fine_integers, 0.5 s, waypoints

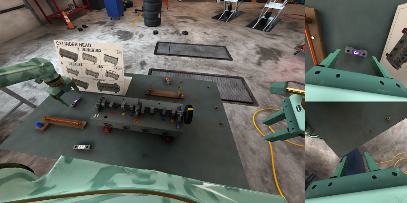R 307 -338 217, 0 0 -100, 94 -34 0, 50. L 436 540 54, 0 1 -100, 99 -14 0, 92. Base. Camera 134 11 529, 59 9 -80, 15 -99 0
30713,-33819,21708,-25711,-18039,67,4968,43570,54006,5435,-23701,-20528,-78,9198,0,0,0

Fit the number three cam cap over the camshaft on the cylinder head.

30712,-33818,21714,-25713,-18038,65,4968,43579,53968,1790,-23702,-20528,-78,9198,-6,3,-4
